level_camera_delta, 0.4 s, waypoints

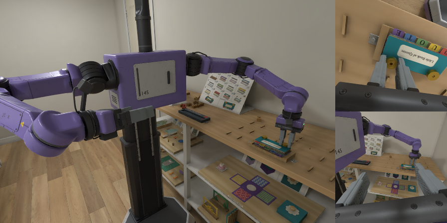R -90 178 479, 72 7 69, 68 -23 -69, 94. L 507 446 724, 0 100 0, -68 0 74, 22. Base. Camera 505, -2 35 94, 100 5 0

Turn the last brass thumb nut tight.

R500500500 L500500499500610500478 B500500500
